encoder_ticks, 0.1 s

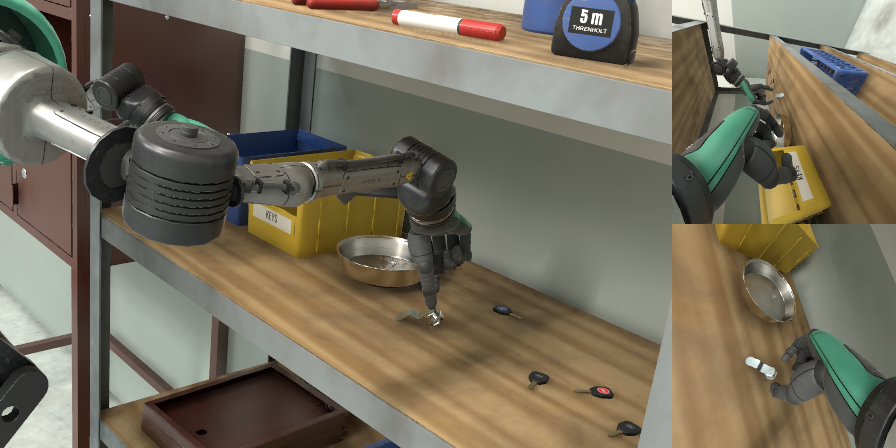R joints 54 76 -53 86 94 -51 -41, 541 -442 52, 13 -17 -98, 78 63 0, 23, tips 15 20 125, 15 73 125, 6 44 74, -10 40 66, -21 39 59. L joints 46 24 -59 123 33 -64 -30, 422 -98 100, 66 -10 -74, 8 99 -6, 16, tips 17 -25 106, 17 -68 108, 6 -44 74, -10 -40 66, -21 -39 59. Torso joints 301. Camera -277 -1166 493, 63 71 -32, 77 -63 9
2659,2907,1449,3022,3115,1472,1585,23,15,20,125,15,73,125,6,44,74,-10,40,66,-21,39,59,2577,2320,1375,3445,2423,1318,1708,16,17,-25,106,17,-68,108,6,-44,74,-10,-40,66,-21,-39,59,301

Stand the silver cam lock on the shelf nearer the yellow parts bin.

2646,2909,1452,3018,3138,1487,1556,23,15,20,124,15,73,125,6,44,74,-10,40,66,-21,39,59,2577,2319,1374,3445,2423,1317,1708,16,17,-25,106,17,-68,107,6,-44,74,-10,-41,66,-21,-38,59,301
